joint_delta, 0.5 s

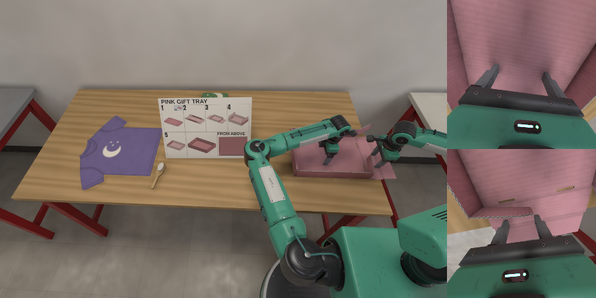R joints 94 46 -93 110 90 -87 -25, 556 -201 841, 5 0 -100, 100 -2 5, 56. L joints 86 19 -87 89 86 -91 -20, 600 20 815, 0 0 -100, -100 0 0, 96. Torso joints 479. Base. Camera -63 437 1777, 58 6 -81, 5 -100 -4

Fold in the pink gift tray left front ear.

R524448529340545443393500 L490500494498493510499500 B500500500
